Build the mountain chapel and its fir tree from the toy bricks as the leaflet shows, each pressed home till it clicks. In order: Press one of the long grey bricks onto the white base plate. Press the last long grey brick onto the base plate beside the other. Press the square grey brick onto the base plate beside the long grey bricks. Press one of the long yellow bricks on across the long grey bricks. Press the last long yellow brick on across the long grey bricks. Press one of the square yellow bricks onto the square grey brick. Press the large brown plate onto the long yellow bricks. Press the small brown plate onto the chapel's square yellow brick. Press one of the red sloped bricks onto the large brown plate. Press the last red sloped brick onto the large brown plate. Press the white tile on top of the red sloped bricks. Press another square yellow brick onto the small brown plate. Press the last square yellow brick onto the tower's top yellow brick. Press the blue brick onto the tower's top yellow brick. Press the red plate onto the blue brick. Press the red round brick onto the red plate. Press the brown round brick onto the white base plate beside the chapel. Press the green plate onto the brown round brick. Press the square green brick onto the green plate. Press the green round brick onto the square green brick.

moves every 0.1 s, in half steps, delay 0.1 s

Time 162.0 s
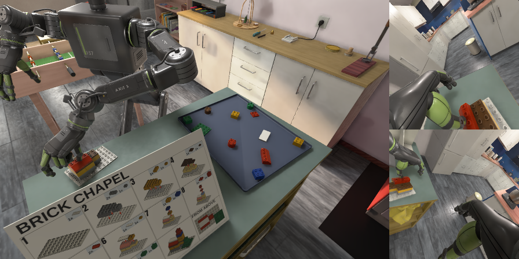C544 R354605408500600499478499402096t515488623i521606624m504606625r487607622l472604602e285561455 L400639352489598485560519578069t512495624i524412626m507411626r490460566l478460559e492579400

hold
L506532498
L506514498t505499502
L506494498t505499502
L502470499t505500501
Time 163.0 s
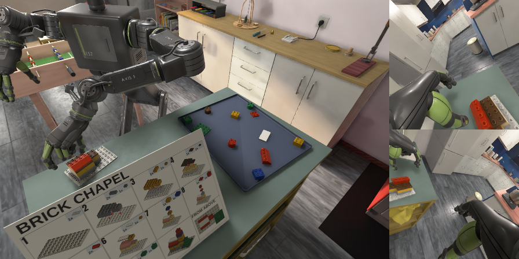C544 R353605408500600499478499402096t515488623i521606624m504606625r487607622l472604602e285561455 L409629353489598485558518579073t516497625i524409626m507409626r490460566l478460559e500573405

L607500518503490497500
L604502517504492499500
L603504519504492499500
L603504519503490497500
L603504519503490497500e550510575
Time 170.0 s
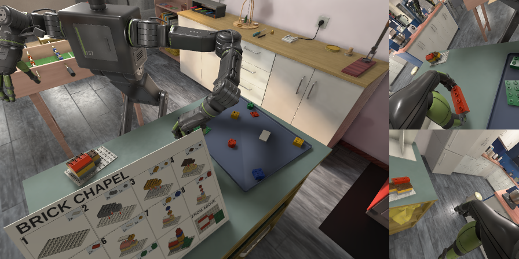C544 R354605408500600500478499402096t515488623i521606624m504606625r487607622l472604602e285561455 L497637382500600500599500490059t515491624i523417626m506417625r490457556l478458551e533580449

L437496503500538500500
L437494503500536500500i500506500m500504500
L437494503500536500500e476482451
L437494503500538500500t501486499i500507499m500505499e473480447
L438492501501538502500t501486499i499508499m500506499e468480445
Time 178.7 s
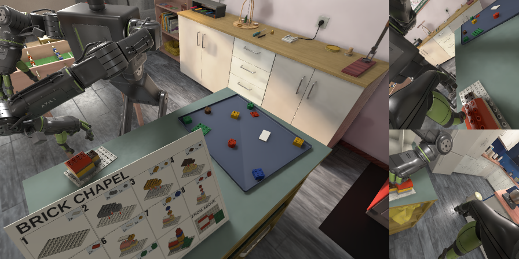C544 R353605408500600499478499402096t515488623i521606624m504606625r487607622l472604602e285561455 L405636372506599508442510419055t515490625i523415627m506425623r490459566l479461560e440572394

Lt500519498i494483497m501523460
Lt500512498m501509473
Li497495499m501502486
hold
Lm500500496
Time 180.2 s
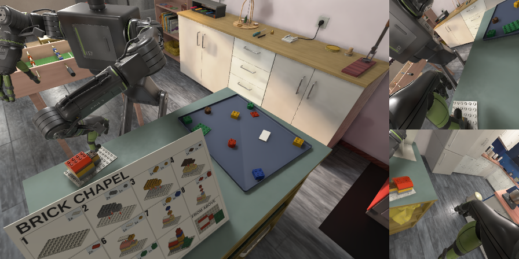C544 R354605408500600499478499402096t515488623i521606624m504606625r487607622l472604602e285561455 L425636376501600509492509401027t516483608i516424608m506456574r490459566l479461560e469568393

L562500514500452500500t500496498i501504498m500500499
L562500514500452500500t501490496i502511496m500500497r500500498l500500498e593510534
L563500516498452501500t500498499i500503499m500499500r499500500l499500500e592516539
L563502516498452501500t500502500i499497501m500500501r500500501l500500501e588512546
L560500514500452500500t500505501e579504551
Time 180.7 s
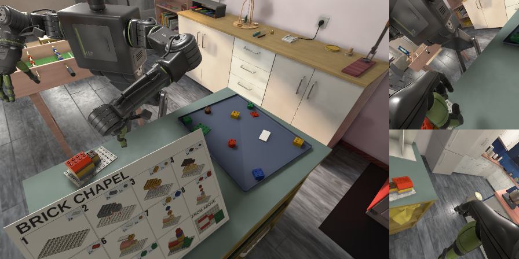C544 R354605408500600499478499402096t515488623i521606624m504606625r487607622l472604602e285561455 L442637379497600507537508408017t516476605i517432606m506456573r490460565l478461558e494569402

L560500514500452500500e576510556
L560500514499452498500e575524562
L560500514499452498500e571524567
L560500514500452500500e564514572
L560500514498454501500e555510572
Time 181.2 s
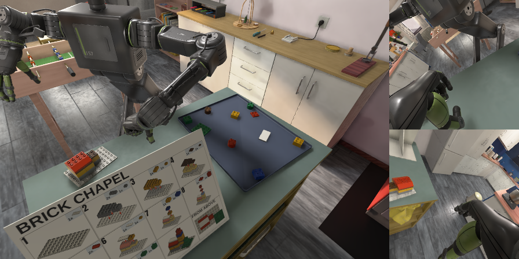C544 R354605408500600500478499402096t515488623i521606624m504606625r487607622l472604602e285561455 L459638382495600505575507434023t517480606i516426607m506456574r490459566l479461560e516573418

L558500515499454498500
L559500517499452498500
L559500517500452500500
L560500514500452500500
L558500515499452498500
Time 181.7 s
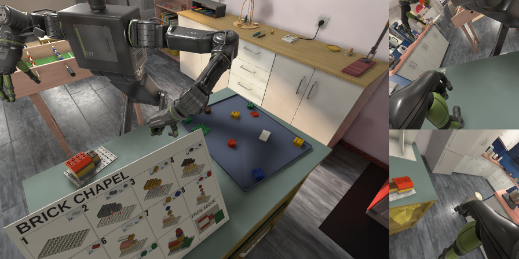C544 R354605408500600499478499402096t515488623i521606624m504606625r487607622l472604602e285561455 L476638386494600502596507474023t517480606i516426607m506456574r490459566l479461560e530578440

L558500515499452498500
L558500515499454498500
L558500515499452498500
L558502515500452500500
L558502515500452500500
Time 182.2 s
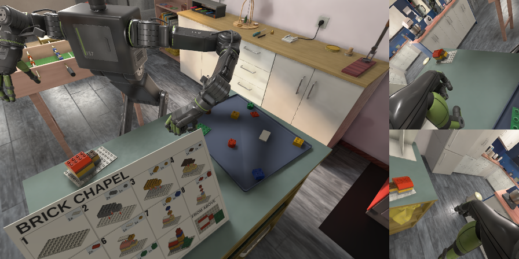C544 R354605408500600500478499402096t515488623i521606624m504606625r487607622l472604602e285561455 L492639389495600499598505520023t517480606i516426607m506456574r490459566l479461560e536585461

L558502515501452498500e498526569
L558500515501452498500
L558500515500454500500
L558502515500454500500
L558502515499452498500
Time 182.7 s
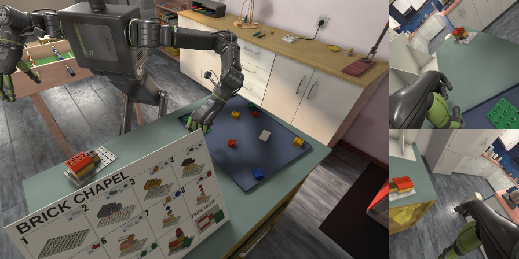C544 R354605408500600499478499402096t515488623i521606624m504606625r487607622l472604602e285561455 L509640393496600497579505561023t517480606i516426607m506456574r490459566l479461560e535591479

L558502515501452498500
L560500512501452498500
L560500512501452498500e490502540
L558502513500452500500
L558502513500452500500
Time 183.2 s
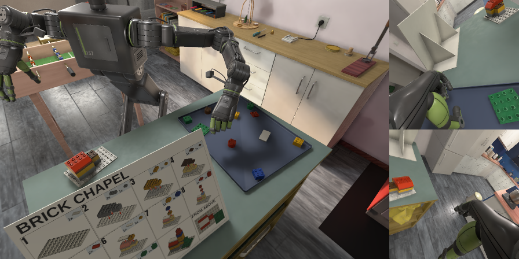C544 R354605408500600500478499402096t515488623i521606624m504606625r487607622l472604602e285561455 L526641396498600497543503590023t517480606i516426607m506456574r490459566l479461560e533591492

L558502513502452499500
L558502513502452499500
L558502513499452498500e493494521
L558502513499452498500e496494514
L558502513502452499500e498496507
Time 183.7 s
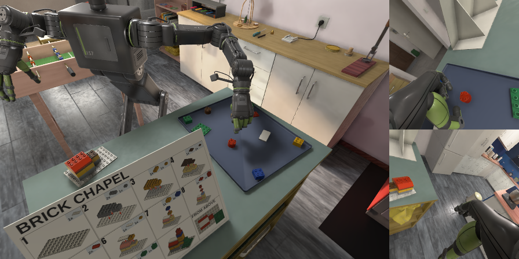C544 R354605408500600499478499402096t515488623i521606624m504606625r487607622l472604602e285561455 L543642399500600497498503600023t517480606i516426607m506456574r490459566l479461560e531589498

L558502513502452499500
L558502513500452500500
L558504513500452500500
L558504513500452500500
L555508512502454501500
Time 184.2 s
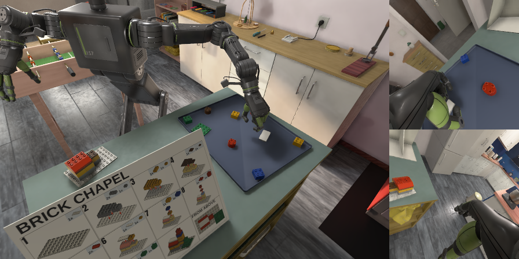C544 R354605408500600499478499402096t515488623i521606624m504606625r487607622l472604602e285561455 L559644403500600498454502589023t517480606i516426607m506456574r490459566l479461560e531587499

L553510512502456501500e504506486
L551514511500458500500e505510482
L548518509500458500500e505508482
L543528511502462499500
L533540507502472499500
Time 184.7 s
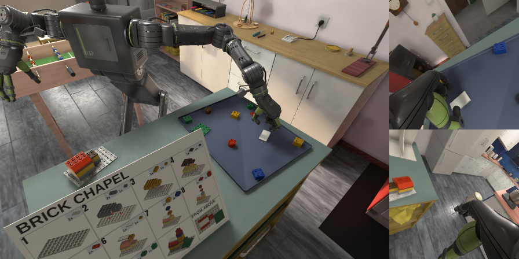C544 R354605408500600499478499402096t515488623i521606624m504606625r487607622l472604602e285561455 L574648406500600500422500563023t517480606i516426607m506456574r490459566l479461560e533588495

L522534504500482500500
L509516502
hold
L496496501
hold
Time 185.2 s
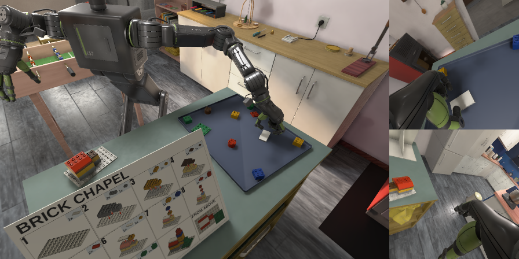C544 R354605408500600499478499402096t515488623i521606624m504606625r487607622l472604602e285561455 L578655406500600500416500554023t517480606i516426607m506456574r490459566l479461560e533589491

hold
L498498501
L496498499
L494498500
hold
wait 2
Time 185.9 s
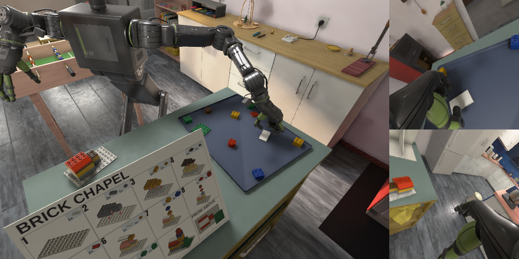C544 R354605408500600499478499402096t515488623i521606624m504606625r487607622l472604602e285561455 L578655406500600500416500554023t517480606i516426607m506456574r490459566l479461560e533589491

L499510502
L499524502
L498528501
L496526501
L496514501
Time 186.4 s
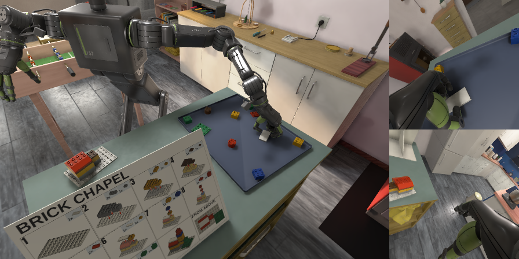C544 R354605408500600499478499402096t515488623i521606624m504606625r487607622l472604602e285561455 L578660407500600500416500554023t517480606i516426607m506456574r490459566l479461560e534590491

L498502501
hold
Lt501494500i501506500
Lt500496501i500501500
Lt500497500i500503499m500500499r500500498l500500498
Lt500498500i500505500m500500501r500501500l500500499
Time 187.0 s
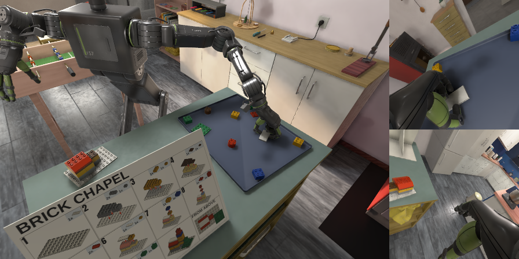C544 R354605408500600499478499402096t515488623i521606624m504606625r487607622l472604602e285561455 L578661407500600500416500554018t517476606i517429607m506456574r490459566l479461560e534590490

Li500505501
Lt500498500i500504501m500500501r500500501l500500501
Lt500501500i500501500
Lt500498499i501503498m500500498r500499498l500500499
Lt500494498i501506497m500500497r500500497l501500497
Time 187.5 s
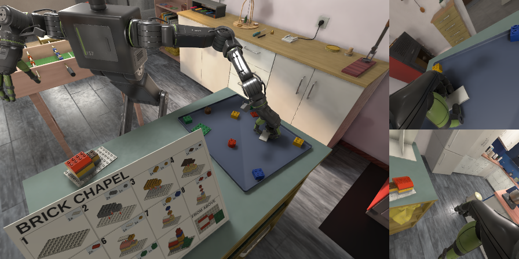C544 R354605408500600499478499402096t515488623i521606624m504606625r487607622l472604602e285561455 L578661407500600500416500554016t517475607i517433608m506457575r490460566l479461560e534590490

Li501507497m500500497
Lt501492498i501509497m500500497r500500497l501499497
Lt501492497m500500497r500500497
Lm500500497l500500498
Lm500500497r500500497l500500498
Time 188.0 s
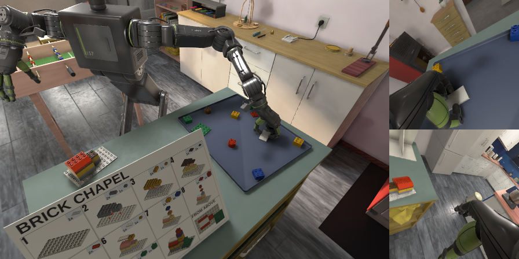C544 R354605408500600499478499402096t515488623i521606624m504606625r487607622l472604602e285561455 L578661407500600500416500554015t517475607i517433608m506456570r491460562l479460555e534590490

hold
L498494501m500500497r499500497l500499498
L498472501e498502507
L494448500m500500497r500499498l500499498e497500511
L473432493
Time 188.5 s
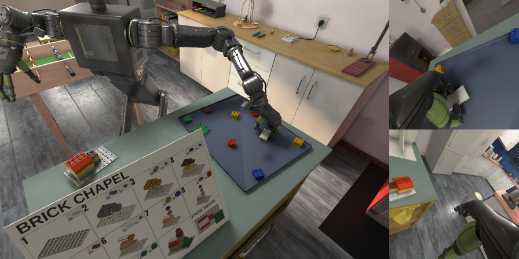C544 R354605408499600499478499402096t515488623i521606624m504606625r487607622l472604602e285561455 L578657407500600500416500554015t517475607i517433608m506456566r490460558l479459553e533590491

L449430487
L422446480m500499498r499499499l500499499
L406464476
L401478474500502500500e503502489
L399486472t500492497r500499499e506504476
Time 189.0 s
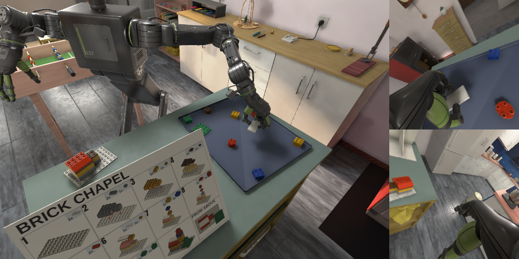C544 R354605408500600499478499402096t515488623i521606624m504606625r487607622l472604602e285561455 L559644402500600500416500554016t517475607i517433608m506455563r490458557l478458551e533588493

L397490473e508500471
L397490475
L397490475501502502500
L397492475
L397492475
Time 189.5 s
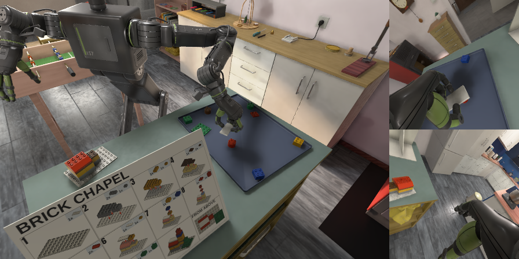C544 R354605408500600499478499402096t515488623i521606624m504606625r487607622l472604602e285561455 L531641395500600499416500555016t517475607i517433608m506455563r490458556l478458551e535587484

L397490473500502500500
L397492473
L397492475502502501500
L398492477
L397492475500502500500
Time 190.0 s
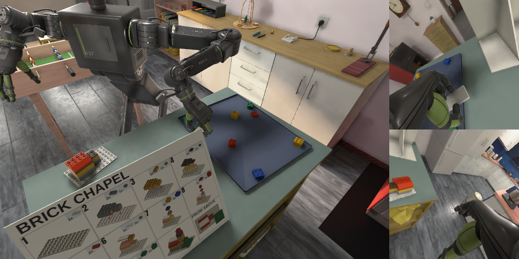C544 R354605408500600499478499402096t515488623i521606624m504606625r487607622l472604602e285561455 L503639388500600500417500556016t517475607i517433608m506455563r490458556l478458551e536583460

L397492475
L395490475e454474388
L397490475501502502500e442474389
L397490475e434476396
L398494479e428480404
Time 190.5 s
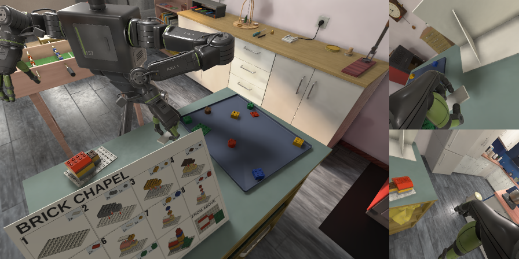C544 R354605408499600499478499402096t515488623i521606624m504606625r487607622l472604602e285561455 L475638381500600500418500557016t517475607i517433608m506455563r490458556l478458551e525577430

L398492477
L398492477500502500500
L398494477e412488429
L398494477501502502500e406474439
L397492475e400474447
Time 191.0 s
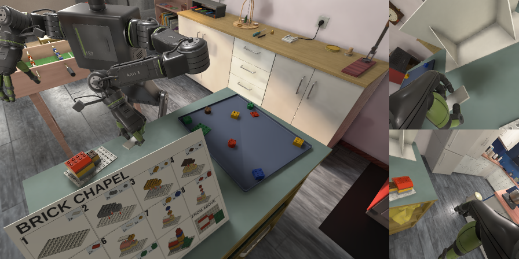C544 R354605408500600500478499402096t515488623i521606624m504606625r487607622l472604602e285561455 L447637374500600500419500558016t517475607i517433608m506455563r490458556l478458551e502573406

L400492476500502500500e396468456
L400494476e395474465
L402496476
L404498477498502501500
L409504480
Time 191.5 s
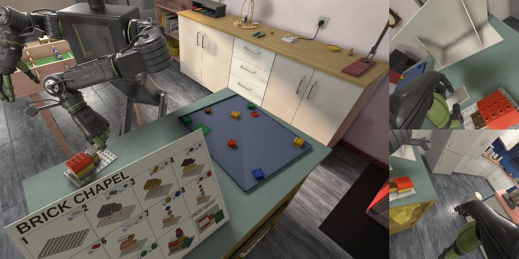C544 R353605408500600500478499402096t515488623i521606624m504606625r487607622l472604602e285561455 L419636367501600500419500559016t517475607i517433608m506455563r490458556l478458551e473567395

L420512481
L447522488
L474526495
L491516498
hold
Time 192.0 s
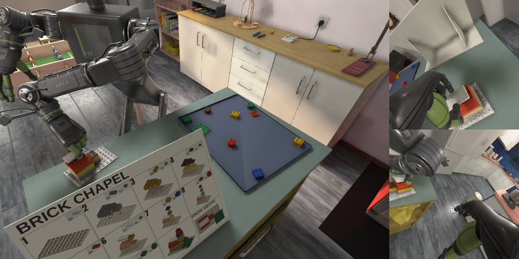C544 R353605408500600499478499402096t515488623i521606624m504606625r487607622l472604602e285561455 L403641363501600500419501559016t517475607i517433608m506455563r490458556l478458551e455572392

hold
L502498501
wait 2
L504498501
L507498502
Le498494501
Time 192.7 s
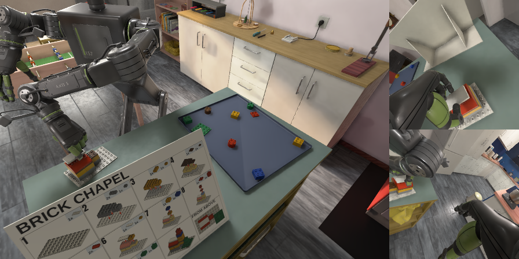C544 R353605408500600499478499402096t515488623i521606624m504606625r487607622l472604602e285561455 L403641363500600500420501559016t517475607i517433608m506455563r490458556l478458551e455572392

L502498501
hold
hold
L502504499503502497500
L503510497505502495500
